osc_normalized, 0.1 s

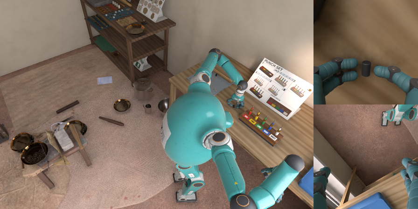R 278 -403 239, 0 0 -100, 0 100 0, 126, tips 0 -75 146, 12 74 147, -12 74 147. L 379 309 4, 1 0 -100, -93 38 0, 25, tips 0 22 129, 12 -20 130, -12 -20 130. Base. Camera -325 -768 1306, 5 66 -75, 100 -8 0

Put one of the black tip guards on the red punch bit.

[0.000, 0.000, 0.000, 0.000, 0.000, 0.000, -1.00, 0.000, 0.000, 0.000, 0.000, 0.000, 0.000, 0.000, 0.000, 0.000, 0.002, -0.002, -0.001, 0.000, 0.000, 0.000, 0.60, 0.000, 0.000, 0.000, 0.000, 0.000, 0.000, 0.000, 0.000, 0.000, 0.000, 0.000, 0.000]
